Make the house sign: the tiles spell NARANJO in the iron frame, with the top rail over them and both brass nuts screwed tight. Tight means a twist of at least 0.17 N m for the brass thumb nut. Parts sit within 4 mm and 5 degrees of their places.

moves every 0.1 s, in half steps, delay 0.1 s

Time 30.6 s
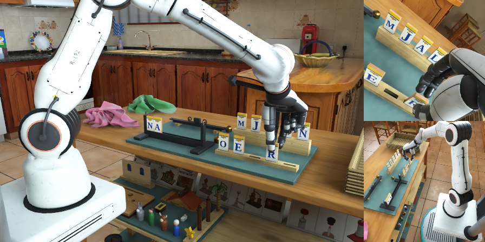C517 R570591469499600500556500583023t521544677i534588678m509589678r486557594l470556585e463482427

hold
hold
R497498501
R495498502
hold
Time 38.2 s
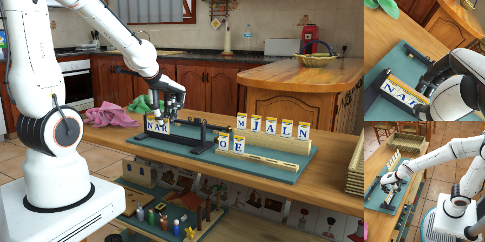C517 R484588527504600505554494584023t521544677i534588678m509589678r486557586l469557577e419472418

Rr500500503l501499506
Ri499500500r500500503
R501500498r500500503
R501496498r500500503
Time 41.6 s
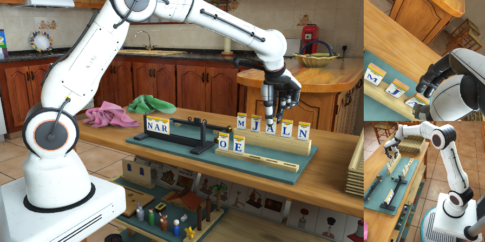C517 R578583507500600500556500583024t521544677i533589678m509589678r486557594l470556584e471489441

hold
hold
hold
Rt500504500i500497500m500496500
Rt500506500i500495500m500494500
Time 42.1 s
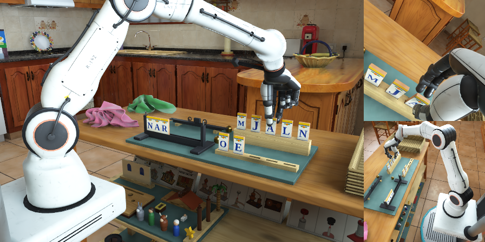C517 R578583507500600500556500583024t521544677i533589678m509589678r486557594l470556584e470489441

Rt500506500i500495500m500494500
Rt500506500i500494500m500494500
Rt500505500i500494500m500494500
Rt500505500i500494500m500494500
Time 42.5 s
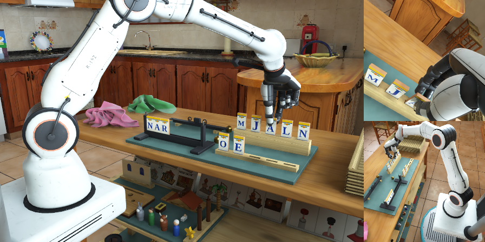C517 R578583507500600500556500583008t521552677i533582678m509581679r486557594l470556584e470489441

Rt500501499i500494499m500498499
Rt500504498i500498499m499498498
Rt501509497i499498499m499496498r500500497l500500498
Rt501513497i499497499m499495498r500500496l501500496
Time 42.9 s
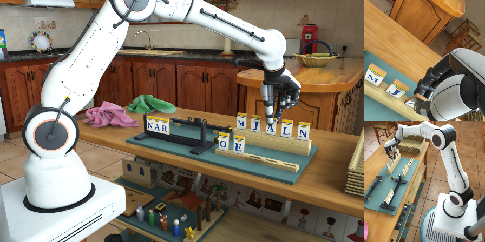C517 R578583507500600500556500583005t521552677i534578678m509578678r486557594l470556584e470489441

R498494499t501512497i499496498r500500496l501501496
R498478499i499495498m500494498r500500496l501501496
R495458496r500500496l501501497
R484448483t501510497m500494497r500501496l500501497
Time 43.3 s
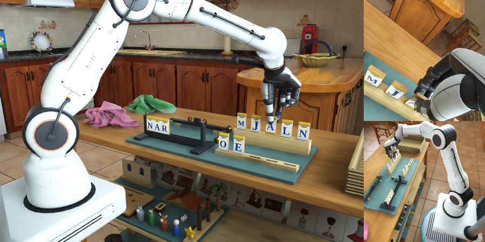C517 R578580507500600500556500583004t521554677i534579678m509578679r486557588l470557579e470488441

R467452473r500501496l500501497
R435470482
R410484498r499501496l500501497
R397496519
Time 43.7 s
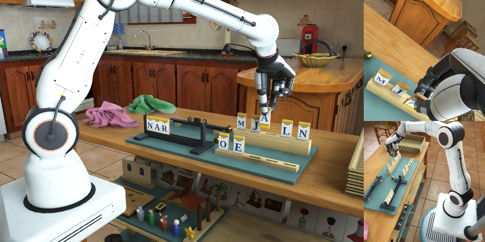C517 R568572503501600500556499583004t521554677i534579678m509578678r486558584l470558575e462483437

R399500529
R398504535r500502498l500501498
R400504536
R400502536
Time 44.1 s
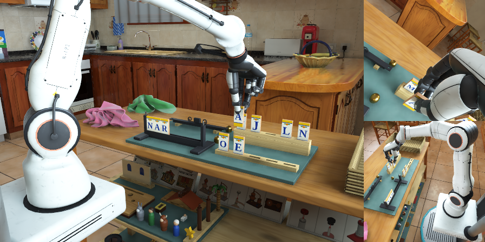C517 R547572510501600500556499583004t521554677i534579678m509578678r486559580l469559572e446476434

R400502536
R403502535
R403502535
R400502536501498503500
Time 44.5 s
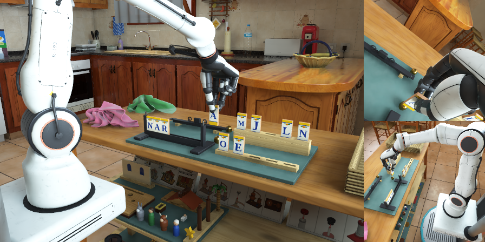C517 R526573518501600500556500583004t521554677i534579678m509578678r486560580l469560572e433473431

R406504534
R408506529
R414510521
R427518504
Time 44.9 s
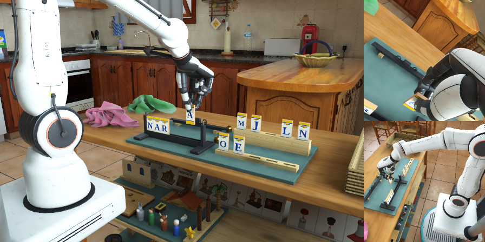C517 R506574525501600500556499583004t521554677i534579678m509578678r486560580l469560572e425472425

R444524488
R460526478
R471524477
R485514486
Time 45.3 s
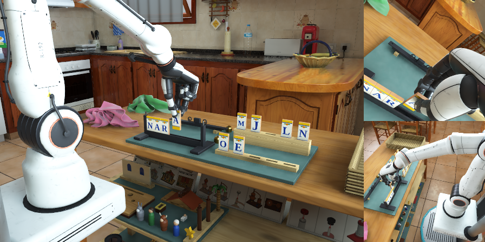C517 R494580522501600500556499583004t521554677i534579678m509578678r486560580l469560572e420472420

R495502496
hold
hold
hold
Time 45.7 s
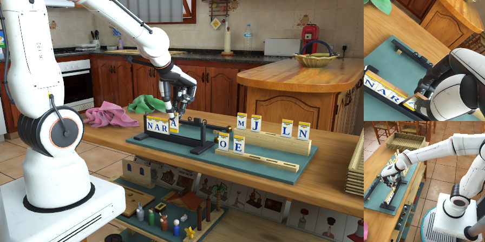C517 R493581521500600500556500583004t521554677i534579678m509578678r486560580l469560572e419472418

hold
R501500498
hold
R501500498
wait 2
R498508499503498499500
R494516499504496497500
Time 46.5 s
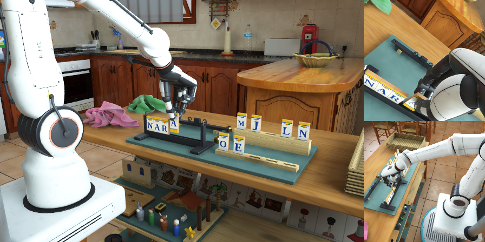C517 R493581521500600500556500583004t521554677i534579678m509578678r486560580l469560572e419472419

R495520497
R496520498
R499520502
R496516503
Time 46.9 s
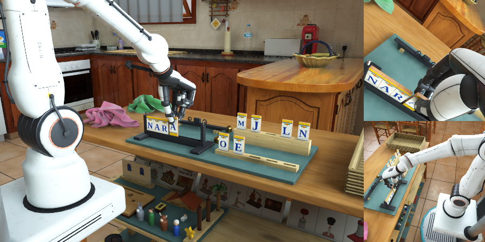C517 R492585521502600501554498584004t521554677i534579678m509578678r486560580l469560572e419472419

R495510502
R495508502
R496504500
hold
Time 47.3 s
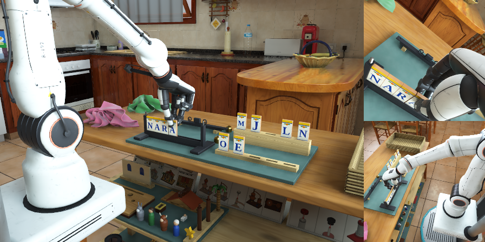C517 R491588522501600501554498584004t521554677i534579678m509578678r486560580l469560572e420472421

hold
R500500500
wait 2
Rt500505498i499497499m500498499
Rt501500500i500500501m500499500
Rt500499500i500501500m500501500
Rt500499500i500502500m500502500
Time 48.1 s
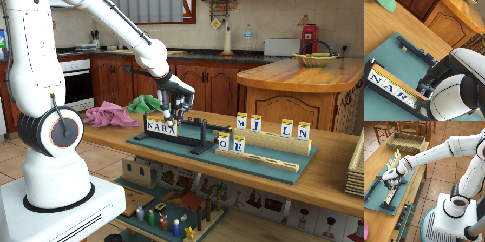C517 R491588522502600502554498584006t521552677i533579679m509579679r486560580l469560572e420472421

Rt500498500i500503500m500503500
R501500498t500497500i500503500m500503500
Rt500493500i500507500m500508500r500500504l501498504
Rr500498505l500498504
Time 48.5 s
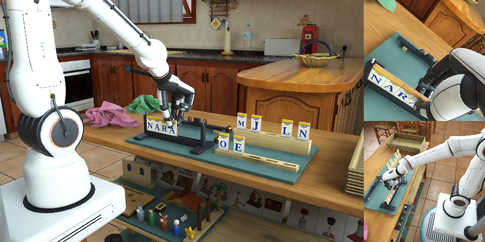C517 R491588522501600502554498584011t521550677i533582679m509582678r486560580l469560572e420472421

Rr500496506l501497508
Rr500498508l500499505
Rl500500504
Rr500501505l500500502
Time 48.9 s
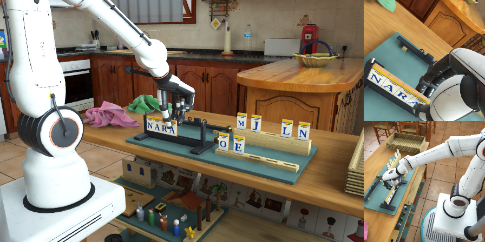C517 R491588522501600502554498584022t521545677i533588679m509588678r486556588l469556580e420472421

Rr500500503l501500502
Rl501500502
R500488500l501500502
R500466500499502502500l500499502
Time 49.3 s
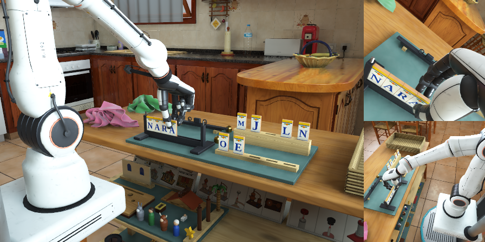C517 R491588522501600502554498584023t521544677i533588679m509588678r486557593l470556583e420472421

R511442496
R531422491497504501500
R557430483
R583460476l501500500
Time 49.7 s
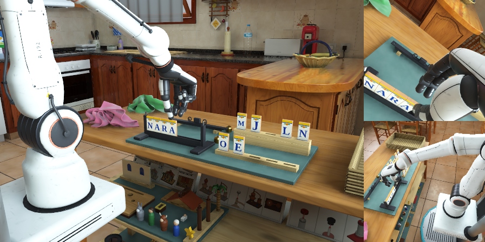C517 R494577521501600501556499583023t521544677i533588679m509589678r486557593l469555584e418472417

R601486471499500502500
R606496469
R606498469
R603498470
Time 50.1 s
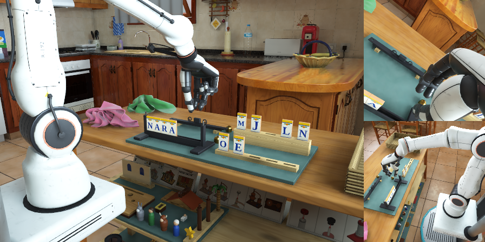C517 R517572515499600500556500583023t521544677i533588679m509589678r486557593l470556584e427472426

R603498470
R603498470
R603498470
R603498470
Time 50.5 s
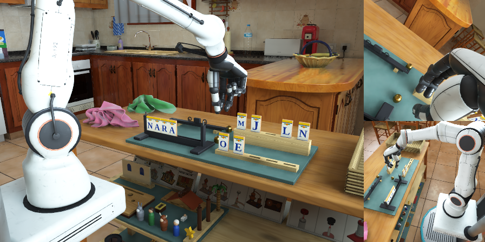C517 R537572509499600500556500583023t521544677i533588679m509589678r486557593l470556584e437474431

R603498470
R603498470
R599498470
R602496469
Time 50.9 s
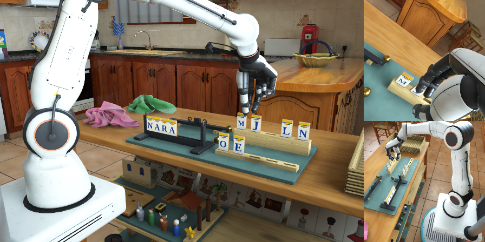C517 R559572503499600500556501583023t521544677i533588679m509589678r486557593l470556584e453478435

R603496470
R601496471
R601500471
R602502469
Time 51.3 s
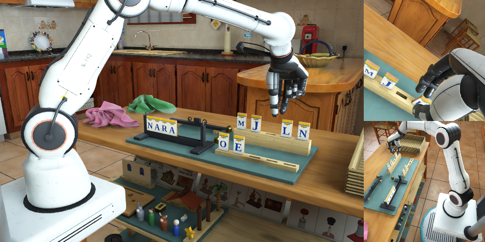C517 R582572497499600500556501583023t521544677i533588679m509589678r486557593l470556584e470488437

R581516475
R554532484
R525544494
R505542498
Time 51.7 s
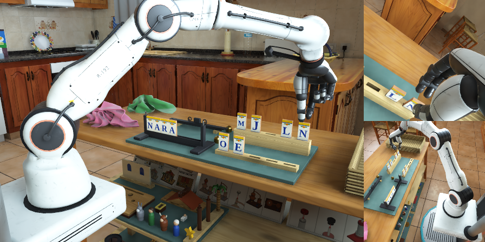C517 R600576491498600500556501583023t521544677i533588679m509589678r486557593l470556584e486501437

R498530499
hold
R497500501
hold
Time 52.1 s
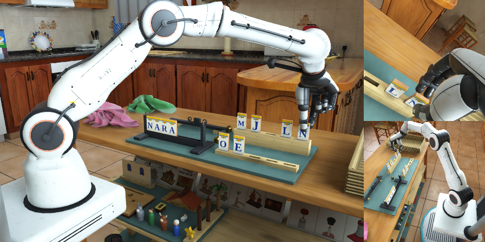C517 R601583491499600500556500583023t521544677i533588679m509589678r486557593l470556584e487502438

hold
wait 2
R496496500
R494496499
R496496500
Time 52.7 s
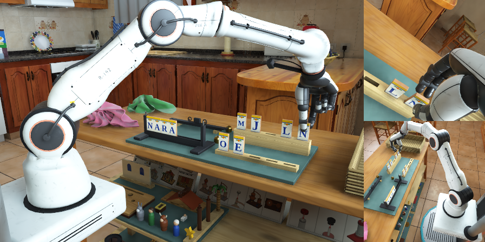C517 R601583491500600500556500583023t521544677i533588679m509589678r486557593l470556584e487502438

hold
hold
Rt500504500i500495500m500496500
Rt500506500i500493500m500494500
Ri500493499m500494499
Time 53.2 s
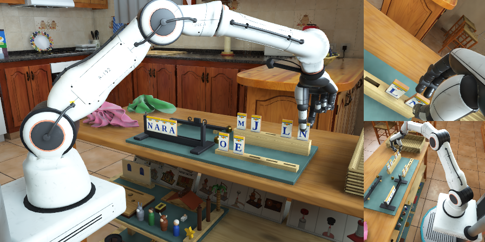C517 R601583491500600500556500583021t521545677i533587679m509588679r486557593l470556584e487502438

Rt500505499i500493499m500494499
Rt500505500i500494500m500494500
Ri500495500m500495500
Rt500501500i500499500m500499500
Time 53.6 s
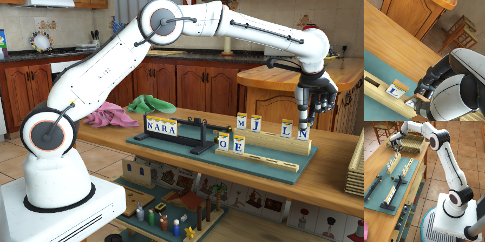C517 R601583491500600500556500583006t521552677i534578678m509579678r486557593l470556584e487502438

Rt501505498i499498499m499499499l500500499
Rt501509497i499496498m499497498r500500496l500500497
Rt501510497i499495498m499496498l501500496
R496494498t501509497m500496498r500500496l501501496
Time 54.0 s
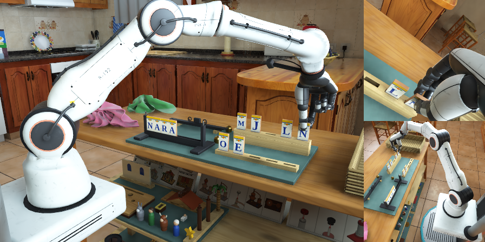C517 R601583491500600500556500583005t521552677i534577678m509579678r486557592l470556583e487502438

R496476498t501510497i499494498m500495498r500500496l501501496
R493456496r500500496l501501497
R479446483r499501496l500501497
R459452471r499501496l500501497
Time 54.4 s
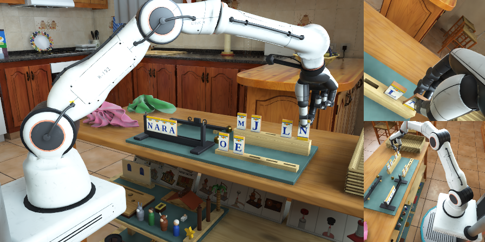C517 R600578491500600501556500583004t521553676i534577678m509578678r487557586l470557578e486500437

R429470486
R404486509r500501497l500501497
R394498531
R396500540
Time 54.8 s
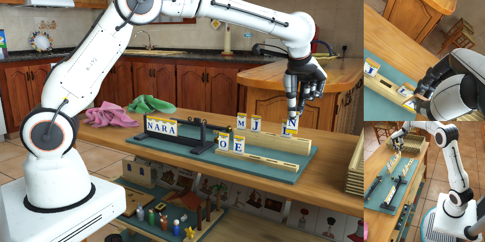C517 R587572489501600501556499583004t521553676i534577678m509578678r486557582l469558574e472489434

R397502543r500502499l500501499
R397502543
R397502543
R397502543r499502499
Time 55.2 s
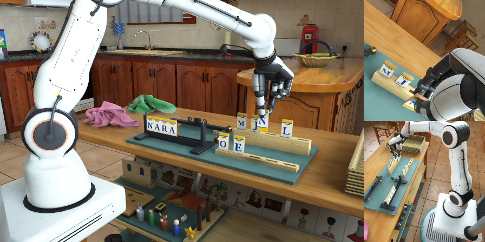C517 R565572498501600500557499582004t521553676i534577678m509578678r486559580l469559573e456479434

R398502541
R400502540
R398502541
R399502542
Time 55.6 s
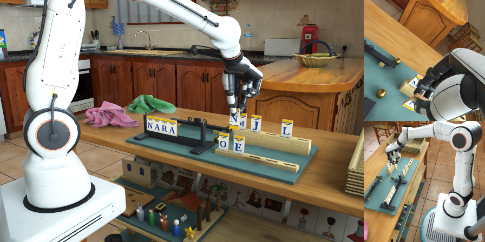C517 R540573508501600500557499583004t521553676i534577678m509578678r486561580l469560572e437474431

R402502541
R399502542
R402504537
R408508529
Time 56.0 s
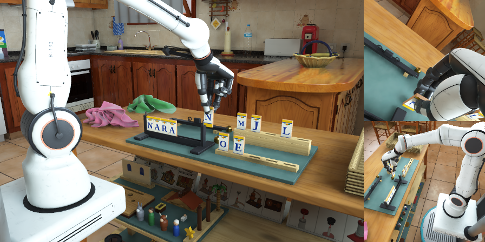C517 R521574516501600500556500583004t521553676i534577678m509578678r486561580l469560572e429472428

R425516508
R440524491
R454526480
R467524477
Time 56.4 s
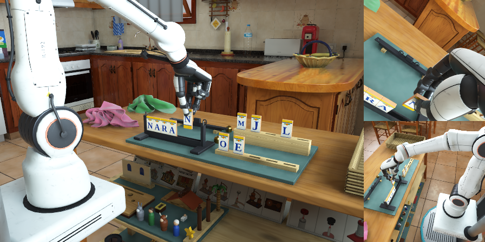C517 R504577519501600500556499583004t521553676i534577678m509578678r486561580l469560572e421472422

R483514485
hold
hold
hold
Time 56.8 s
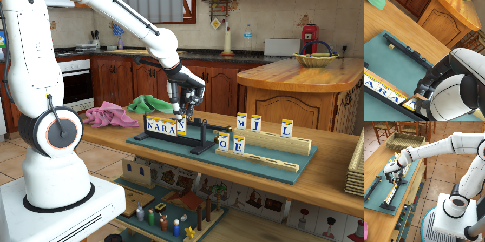C517 R500581516501600500556499583004t521553676i534577678m509578678r486561580l469560572e419472419

R499498497499500502500
R499504497502502501500
R498512499503506499500
R498518499503506499500
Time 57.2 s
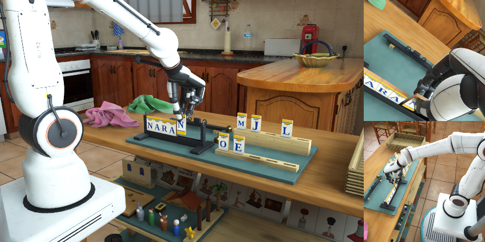C517 R500581516500600501557500582004t521553676i534577678m509578678r486561580l469560572e419472420

R497520501
R498520499
R497518501
R496514503
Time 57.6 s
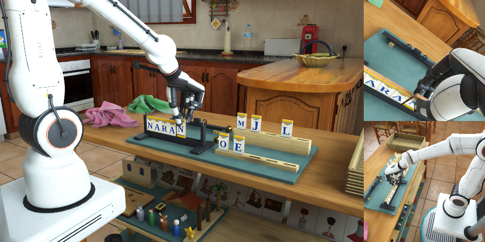C517 R499586516500600502559499581004t521553677i534577678m509578678r486561580l469560572e420472421

R494510504
R495504502
hold
hold
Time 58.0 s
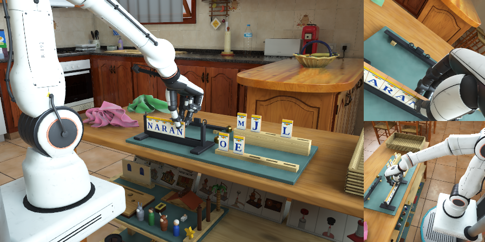C517 R499588517500600502559498581004t521553676i534577678m509578678r486561580l469560572e421472421

Rt501508498i499496499m500496499
Rt500503499i500498499m500499499
R501502498t500499500i500501500m500501500
Rt500499500m500502500
Rt500498500i500502500m500502500
Rt500498500i500503500m500502500
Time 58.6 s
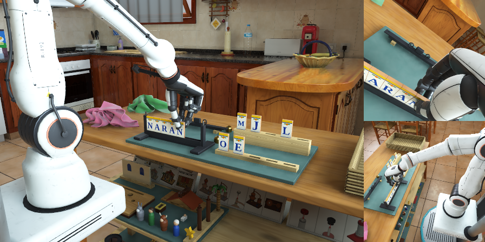C517 R499588517500600502559498581007t521551677i534578678m509580678r486561580l469560572e421472422

Rt500495500i500507500m500506500r500499502l500499502
Rt500494500i500509500m500508500r500500505l500500504
Rr500498505l500498505
Rr501496506l502497508
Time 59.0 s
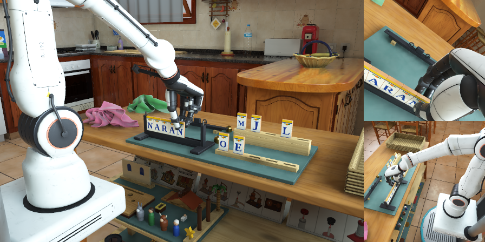C517 R499588517500600502559499581018t521546677i534585678m509586678r486560582l468559575e421472422

Rr500497506
Rr500498505l501498504
Ri499500500r500500503l500500502
Rr500500503l500500502
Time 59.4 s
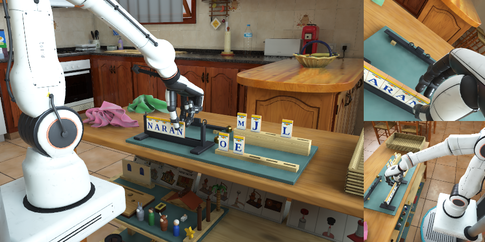C517 R499588517500600502559498581023t521544677i534588678m509589678r486556590l470556583e421472422

R501496498
R501476498r500501502
R503452499498498499500
R522430500497496501500
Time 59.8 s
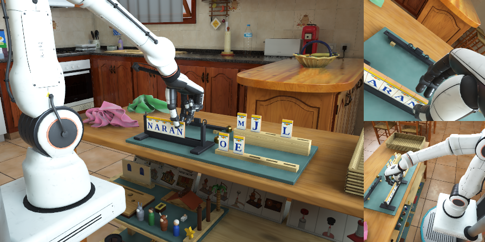C517 R499585517500600502559498581024t521544677i533589678m509589678r486557593l470556584e420472421

R547424500497494501500
R576446499497496501500
R597476496
R609496495
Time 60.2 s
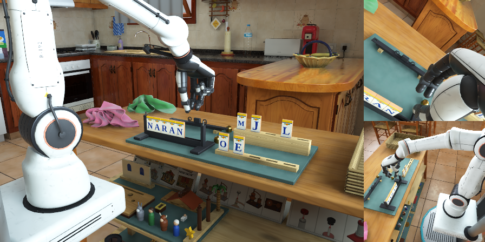C517 R511572517500600500556500583023t521544677i533588678m509589678r486557594l470556584e421472422

R611498496
R609498495
R607498494
R609496495
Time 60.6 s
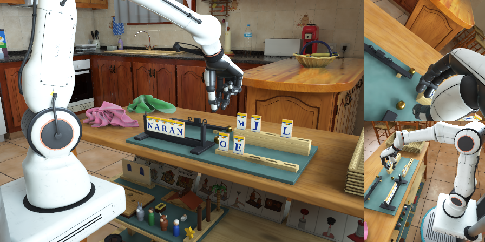C517 R534572516499600499556501583023t521544677i533588678m509589678r486557594l470556584e436473432

R609498495
R609500495
R601506494
R574524494
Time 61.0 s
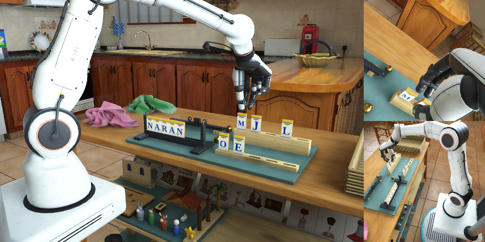C517 R561573515499600499556501583023t521544677i533588678m509589678r486557594l470556584e457481440

R541542498
R518548500
R502540501
R496522500
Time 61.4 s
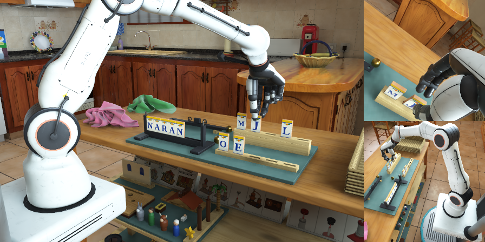C517 R567581514499600499556501583024t521544677i533588678m509589678r486557594l470556585e463485442

hold
R498498499
hold
hold
hold
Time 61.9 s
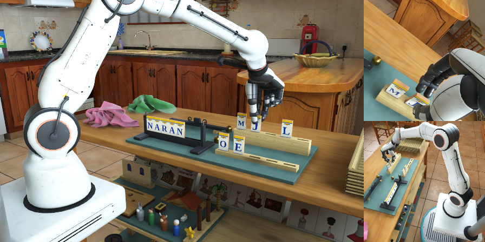C517 R567583515500600500556500583024t521544677i533588678m509589678r486557594l470556585e464485442

Rt500505500i500495500m500495500
hold
Rt500505500i500494500m500495500
Rt500505500i500494500m500495500
Rt500505500i500494500m500495500
